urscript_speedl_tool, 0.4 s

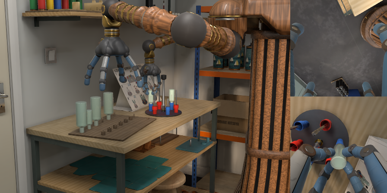R 36 407 2344, 5 100 0, -50 2 87, 30, tips 0 -24 178, 25 -1 178, 0 25 178, -25 0 178. L -127 221 1491, 0 100 0, 27 0 96, 195, tips 0 110 179, 110 0 179, 0 -110 179, -110 0 179. Base. Camera 1357, 0 18 98, 100 0 0

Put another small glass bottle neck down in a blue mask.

speedl(in_tool([-0.001, 0.000, -0.009, 0.00, 0.00, 0.00]), a=5) # right
rq_move(208) # right
set_thumb([0.000, -0.029, 0.011]) # right
set_index([0.043, 0.000, 0.018]) # right
set_middle([0.000, 0.042, 0.017]) # right
set_ring([-0.036, 0.002, 0.013]) # right
speedl(in_tool([0.000, 0.000, 0.000, 0.00, 0.00, 0.00]), a=5) # left
rq_move(0) # left
set_thumb([0.000, 0.000, 0.000]) # left
set_index([0.000, 0.000, 0.000]) # left
set_middle([0.000, 0.000, 0.000]) # left
set_ring([0.000, 0.000, 0.000]) # left
set_base([0.000, 0.000, 0.000])
